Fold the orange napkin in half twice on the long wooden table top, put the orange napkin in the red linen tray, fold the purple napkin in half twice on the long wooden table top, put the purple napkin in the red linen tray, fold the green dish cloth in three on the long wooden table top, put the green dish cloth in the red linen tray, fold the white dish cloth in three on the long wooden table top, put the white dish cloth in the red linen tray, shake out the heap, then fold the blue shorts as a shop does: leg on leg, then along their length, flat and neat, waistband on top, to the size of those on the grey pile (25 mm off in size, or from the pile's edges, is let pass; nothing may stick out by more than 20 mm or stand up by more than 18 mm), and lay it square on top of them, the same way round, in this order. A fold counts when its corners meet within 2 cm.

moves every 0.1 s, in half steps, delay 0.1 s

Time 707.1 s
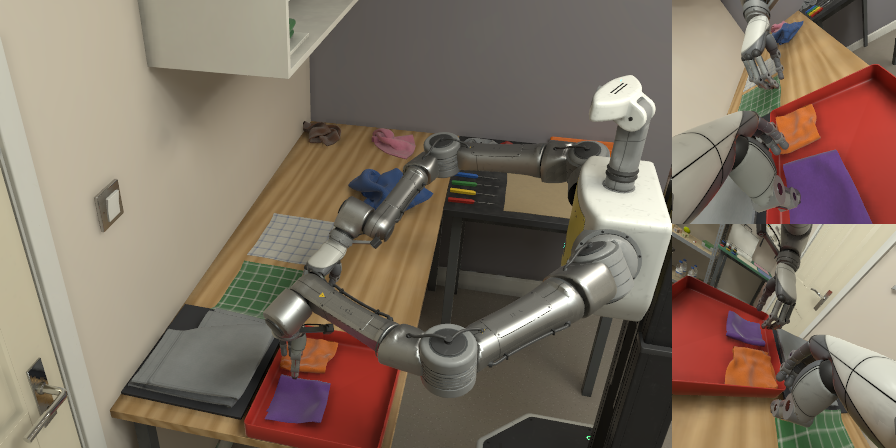C532 R490775593488599488432483429028t515529634i525572635m506572635r489573632e576714678 L478778537500600490504490401063t512488634i525409635m507409635r489409632e551717474

L518518508494518500500
L516520508494518500500
L512526506494518500500
L510532506494518500500
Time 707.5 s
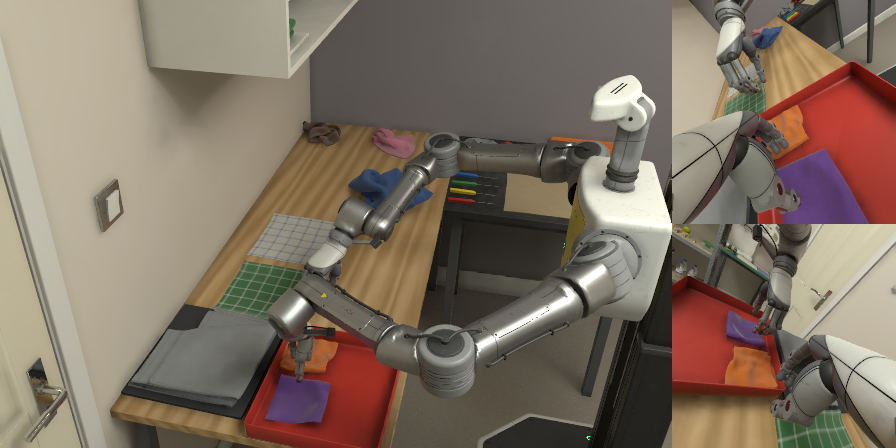C532 R490775593488599488432483429028t515529634i525572635m506572635r489573632e576714678 L481783539498599486491486401064t512489634i525409635m507409635r489409632e550719476

L508536504496516500500
L506536504496512500500
L504534502496506500500
L504528504
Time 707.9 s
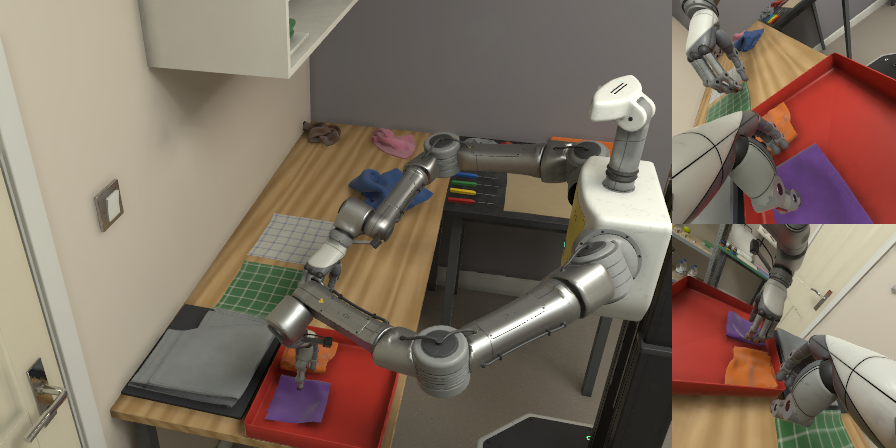C532 R490775593488599488432483429028t515529634i525572635m506572635r489573632e576714678 L482791539497598483480483403064t512489634i525409635m507409635r489409632e549723480

L502520502498500502500
L502514500498500502500
hold
L504500502
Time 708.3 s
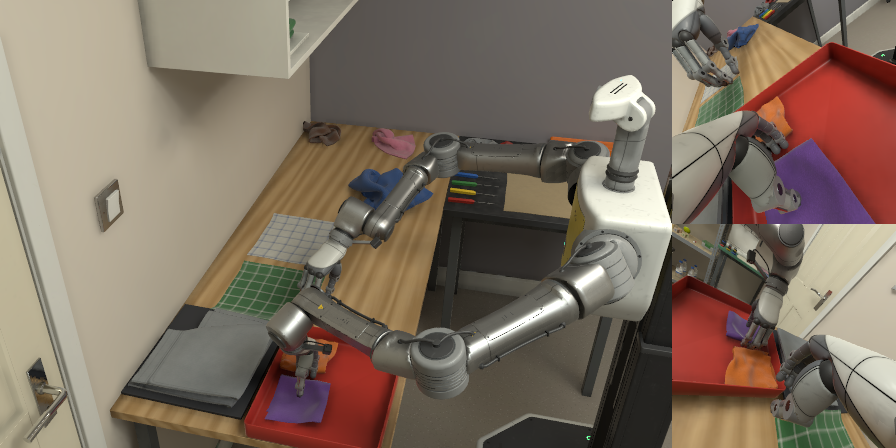C532 R490775593488599488432483429028t515529634i525572635m506572635r489573632e576714678 L482795539496598482480481404064t512489634i525409635m507409635r489409632e549725481

hold
hold
L502496500496500500500
L502496498494502502500e492492512
L500494496492502502500
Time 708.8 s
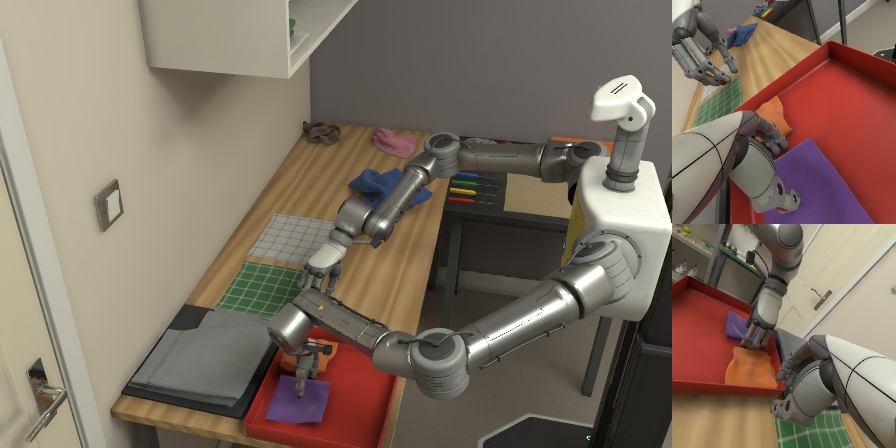C532 R490775593488599488432483429028t515529634i525572635m506572635r489573632e576714678 L482795539496598480480480404064t512489634i525409635m507409635r489409632e549724481

L500492494490500502500
L500492492486500504500
L500492492484502504500
L500494490484502504500
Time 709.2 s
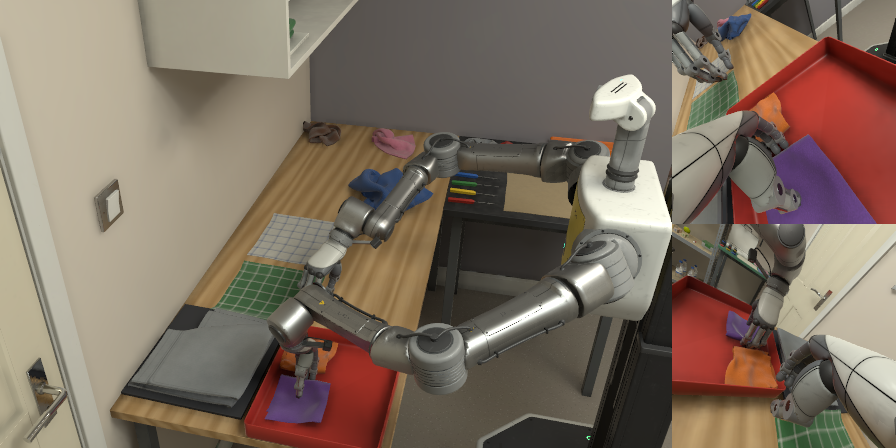C532 R490775593488599488432483429028t515529634i525572635m506572635r489573632e576714678 L481795537494596472480471406064t512489634i525409635m507409635r489409632e548721482

L500494490486502504500
L500496488488502502500
L498494488490502502500
L498494488
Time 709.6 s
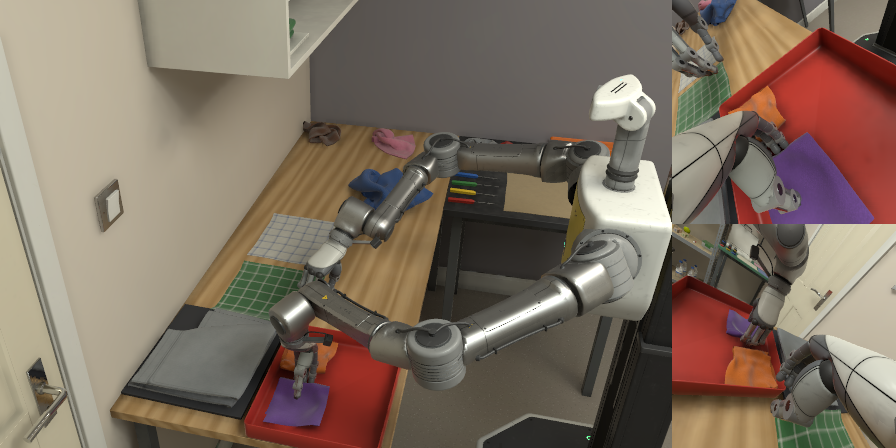C532 R490775593488599488432483429028t515529634i525572635m506572635r489573632e576714677 L480794534492593463479462410064t512489634i525409635m507409635r489409632e547720483

L498494488494502502500
L498496486494502502500
L498496486494502502500
L498496484494502502500
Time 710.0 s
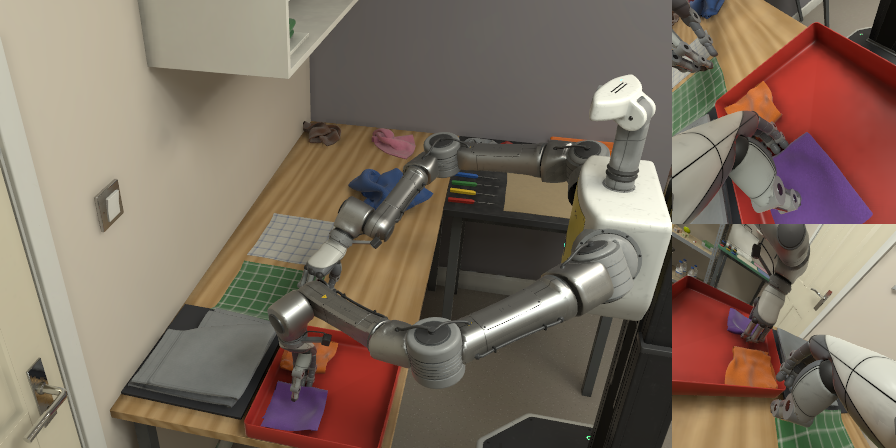C532 R490775593488599488432483429028t515529634i525572635m506572635r489573632e576714677 L479793531490591460478458412064t512489634i525409635m507409635r489409632e547719482

L498496484494502502500
L498496486
L498496486496500500500
L500498490496500500500
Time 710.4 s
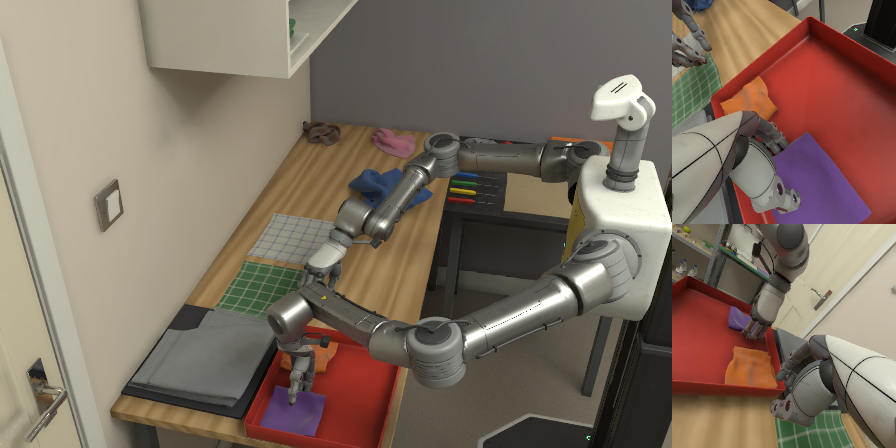C532 R490775593488599488432483429028t515529634i525572635m506572635r489573632e576714678 L478793527489589457478455413064t512489634i525409635m507409635r489409632e547719482

L500498494496502502500
hold
hold
L504498500
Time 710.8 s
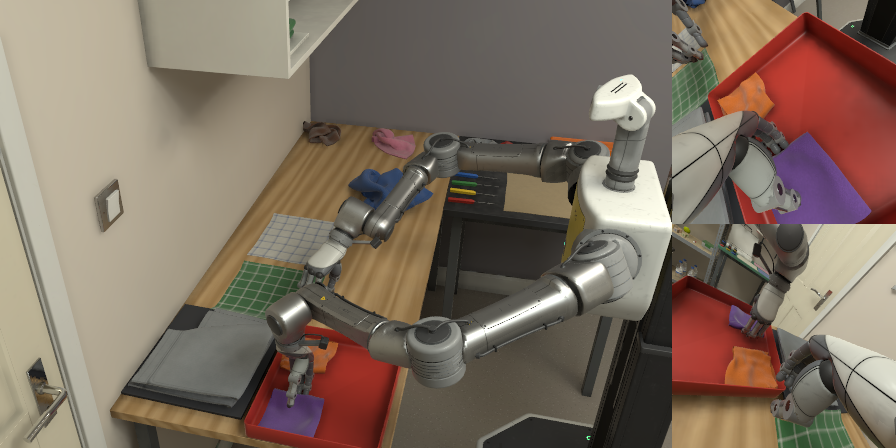C532 R490775593488599488432483429028t515529634i525572635m506572635r489573632e576714678 L478793526488588455477453415064t512489634i525409635m507409635r489409632e547719482

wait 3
L502496500
L502496496
L500496494498500500500
L500498492
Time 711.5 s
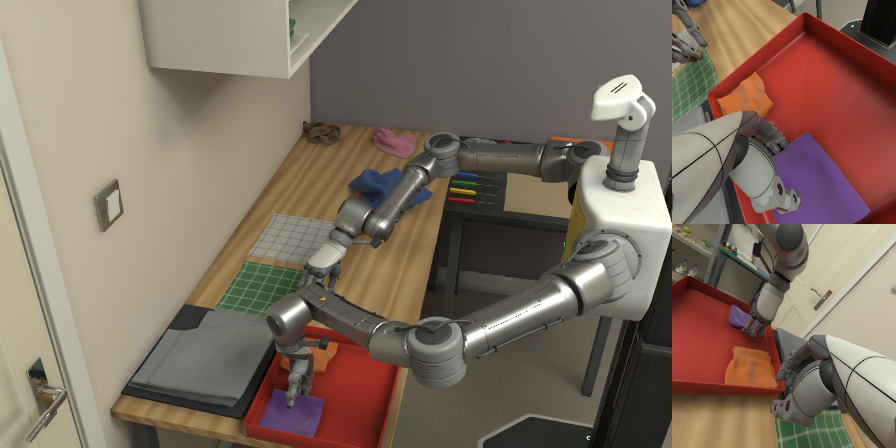C532 R490775593488599488432483429028t515529634i525572635m506572635r489573632e576714678 L477793525488588455477453415064t512489634i525409635m507409635r489409632e547719482

L500498490498500500500
L500498488
L500496488498500502500
L500496490496500502500
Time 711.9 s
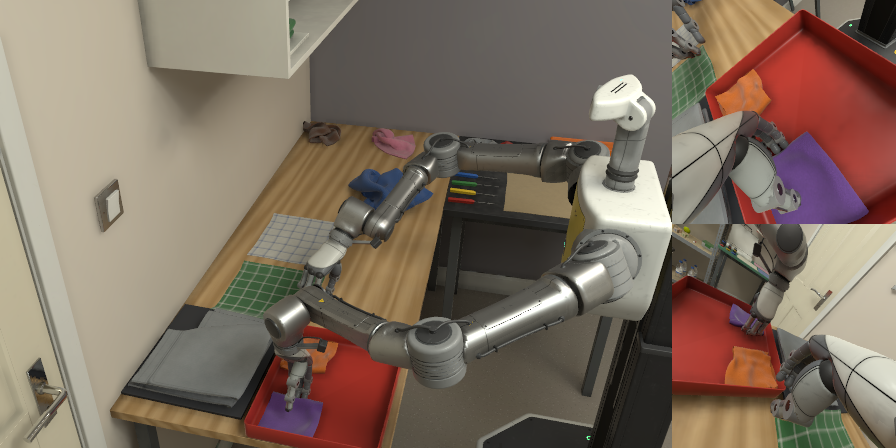C532 R490775593488599488432483429028t515529634i525572635m506572635r489573632e576714678 L477793522488588454477452415064t512489634i525409635m507409635r489409632e547718481

L500496490
L500498492
L500498492
L502498494498500500500
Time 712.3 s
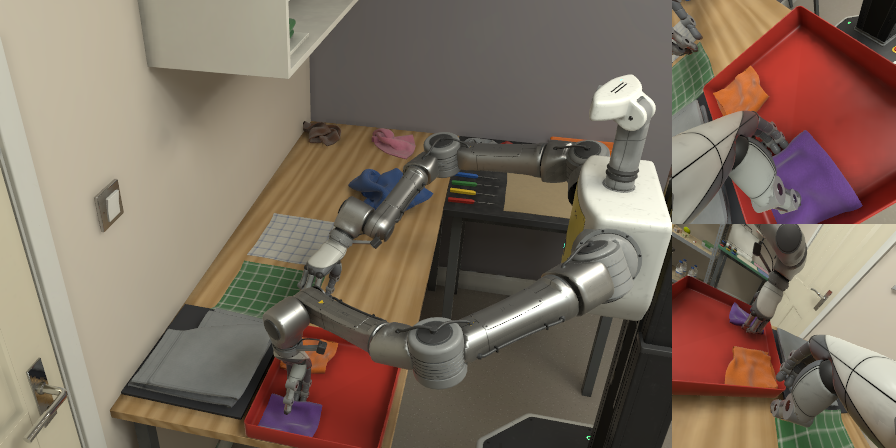C532 R490775593488599488432483429028t515529634i525572635m506572635r489573632e576714678 L476793520487587452477451416064t512489634i525409635m507409635r489409632e548718481

L502496498
hold
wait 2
L504496508502500500500
L506496514504500500500
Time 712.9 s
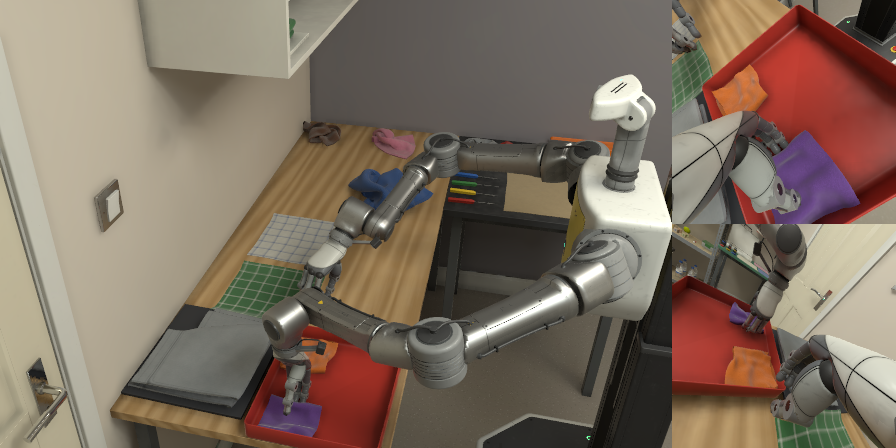C532 R490775593488599488432483429028t515529634i525572635m506572635r489573632e576714678 L476793520488587452477450416064t512489634i525409635m507409635r489409632e547718481

L508492516506500500500
L506488514508498498500
L504480510514496496500
L502474506518496496500
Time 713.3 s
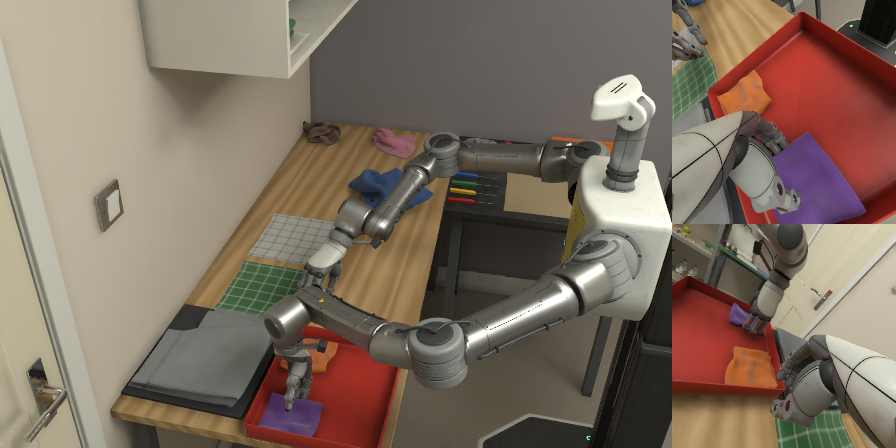C532 R490775593488599488432483429028t515529634i525572635m506572635r489573632e576714678 L477791523489589456478455414064t512489634i525409635m507409635r489409632e548718480

L500470502520496496500e500488496
L498468500518496496500
L498470502514492498500
L500476504512486498500
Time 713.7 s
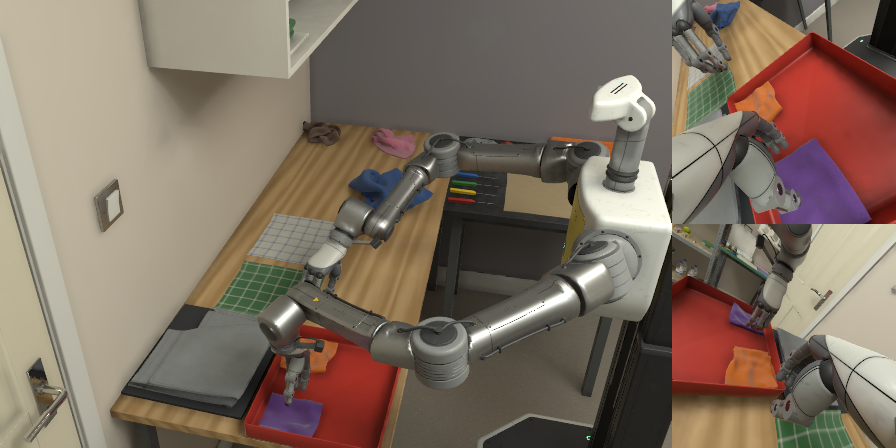C532 R490775593488599488432483429028t515529634i525572635m506572635r489573632e576714678 L476786524493595469479468408064t512489634i525409635m507409635r489409632e548715478

L498478506510482500500
L496478508508482500500
L494480510508482500500
L492480510508482500500
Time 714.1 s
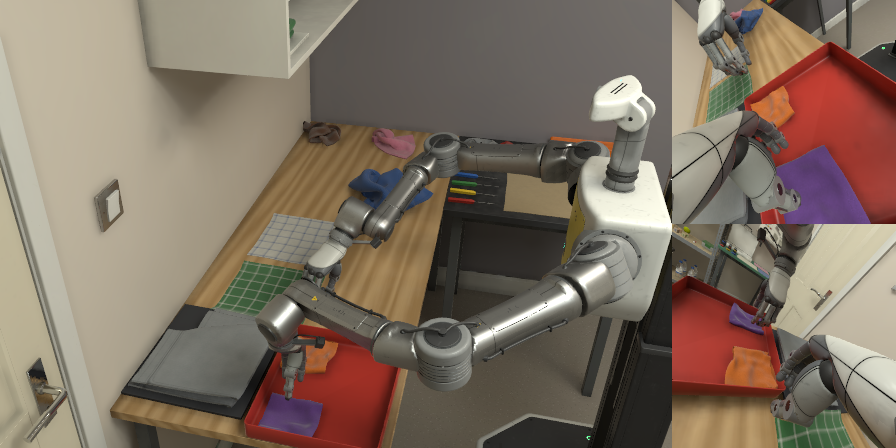C532 R490775593488599488432483429028t515529634i525572635m506572635r489573632e576714678 L475782525497597475491474404064t512489634i525409635m507409635r489409632e549714476

L490482512508482500500
L490482512508482500500
L488482514508480500500
L488484514508480500500
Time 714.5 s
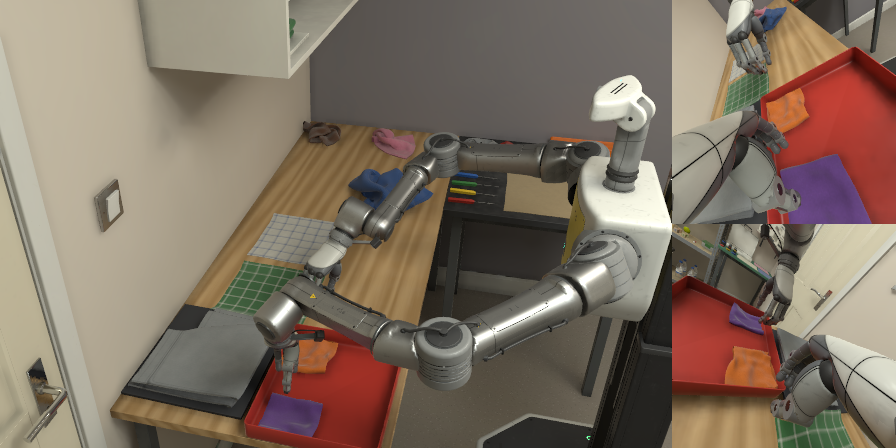C532 R490775593488599488432483429028t515529634i525572635m506572635r489573632e576714678 L473778528501598480504480402064t512489634i525409635m507409635r489409632e549714476

L488486516506484500500
L490490514506486502500
L492492512506488502500
L494494508504492500500
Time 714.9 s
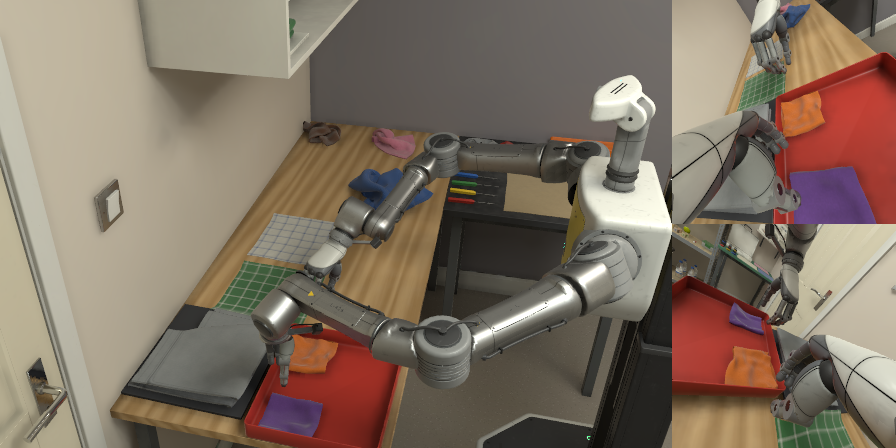C532 R490775593488599488432483429028t515529634i525572635m506572635r489573632e576714678 L470776531502599485516485402064t512489634i525409635m507409635r489409632e549714477

L498494504502496500500
hold
hold
hold
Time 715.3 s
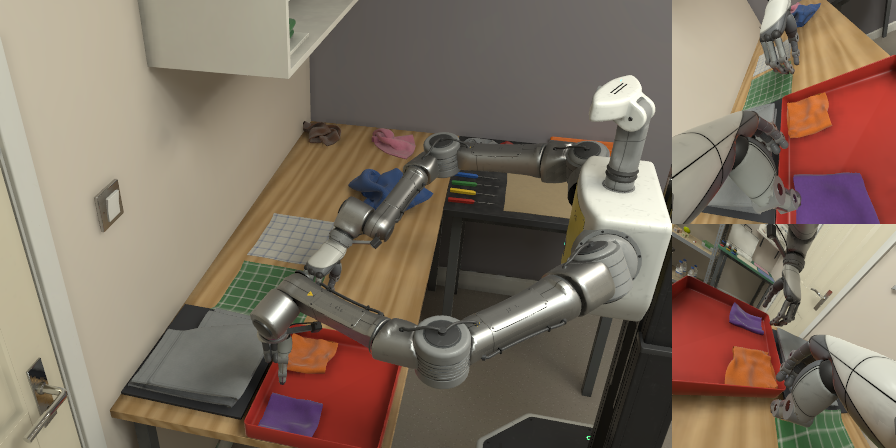C532 R490775593488599488432483429028t515529634i525572635m506572635r489573632e576714678 L469776531503599487519486403064t512489634i525409635m507409635r489409632e549714477

L504498492498502500500t500503500i500497500m500498500r500497500
L504498482496506500500t499506500i500494500m500494500r500493500
L506498470492510500500t499509500i500491500m500491500r500491500
L506498462490512500500i500493500r500493500
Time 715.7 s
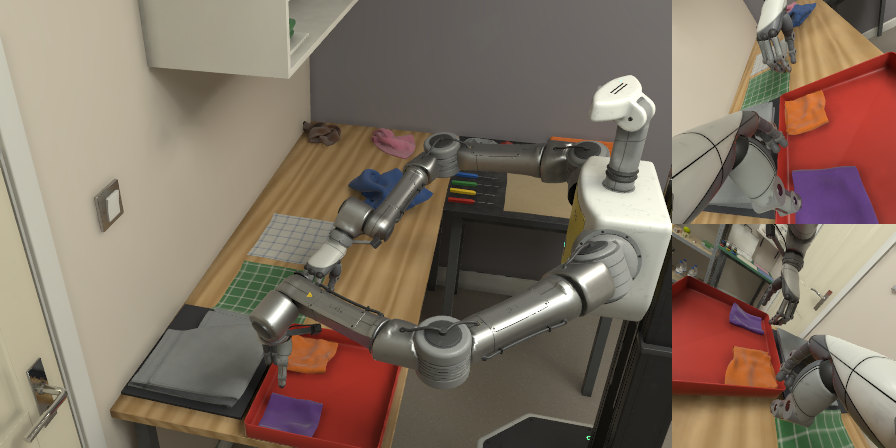C532 R490775593488599488432483429028t515529634i525572635m506572635r489573632e576714678 L469776527503599484515483402075t511495634i525403636m507403635r489402632e549714477

L504500456490514500500
L504502456488516500500
L504504458486516500500
L504504464486518500500e488494518
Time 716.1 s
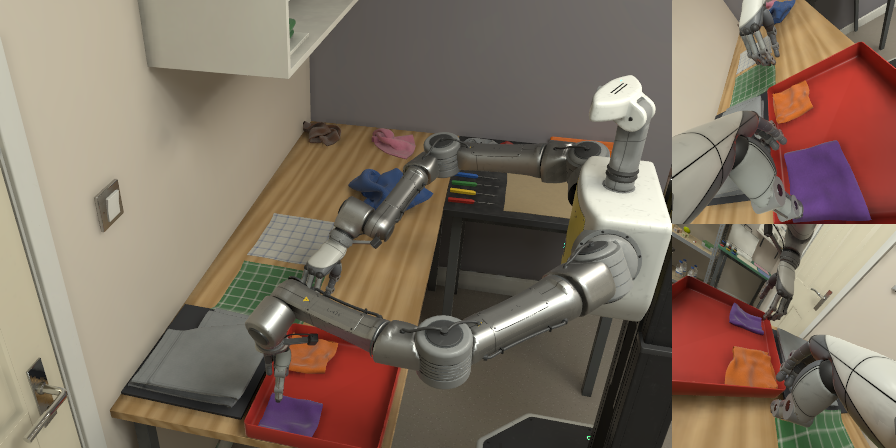C532 R490775593488599488432483429028t515529634i525572635m506572635r489573632e576714678 L469777517500597476504476403083t511499634i525399636m507400635r489399632e549713476

L502506468488518500500e488494520
L502506472488516500500
L502510478486516500500
L502510482486518500500
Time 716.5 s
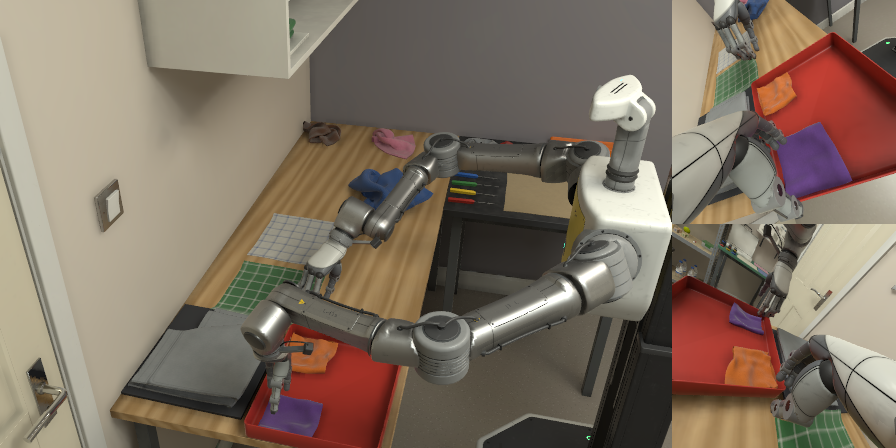C532 R490775593488599488432483429028t515529634i525572635m506572635r489573632e576714678 L469779511497594467492467406083t511499634i525399636m507400635r489399632e548712478

L502514488488516500500
L500518490486516502500
L498528496486516502500
L498534500488516504500
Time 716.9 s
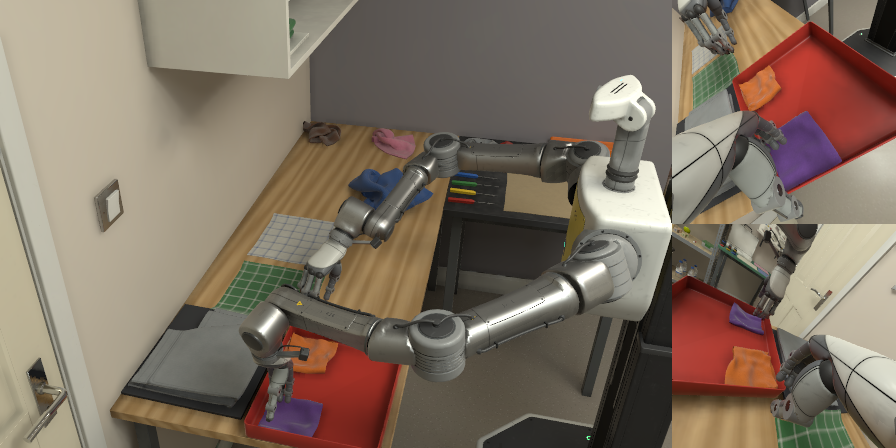C532 R490775593488599488432483429028t515529634i525572635m506572635r489573632e576714678 L468783508491591459481458411083t511499634i525399636m507400635r489399632e546714482

L500534500490510502500
L502530502494504502500
L504522502496500502500
L506516502
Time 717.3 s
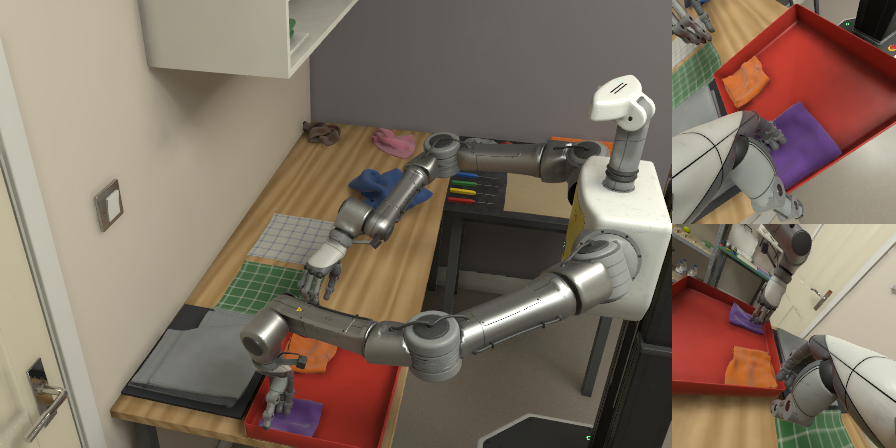C532 R490775593488599488432483429028t515529634i525572635m506572635r489573632e576714678 L467790508488589455477454414083t511499634i525399636m507400635r489399632e546717484

hold
L504500502
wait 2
L502498500
L500498498
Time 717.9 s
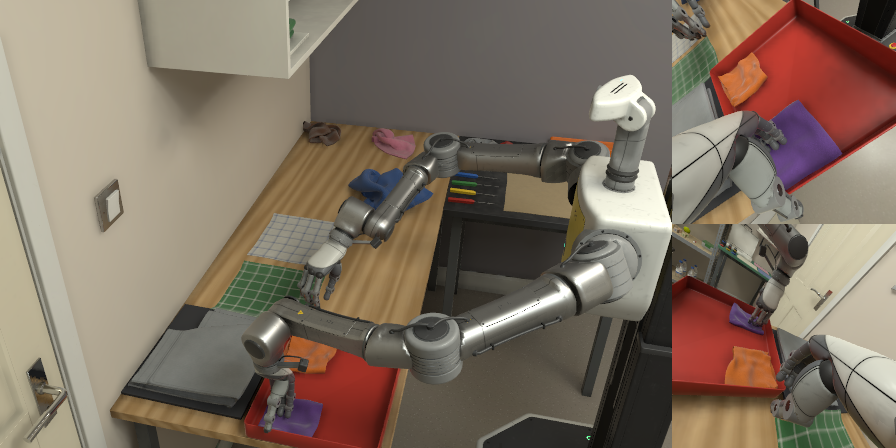C532 R490775593488599488432483429028t515529634i525572635m506572635r489573632e576714678 L467792508488589455478454414083t511499634i525400636m507400635r489399632e546718484

L498498496
L498498494i500499500
L496498492
L496498490
